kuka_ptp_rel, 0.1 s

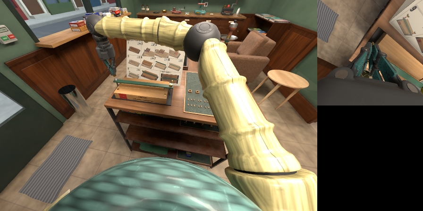R joints 111 -12 83 65 113 89 -122, 695 375 142, 0 -1 -100, 29 -96 1, 4. Torso joints 505. Camera 128 11 492, 66 9 -74, 13 -99 0

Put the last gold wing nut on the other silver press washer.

PTP_REL {A1 0.20, A2 0.63, A3 0.10, A4 1.72, A5 0.04, A6 -0.30, A7 1.03}
GRIP(0.0)
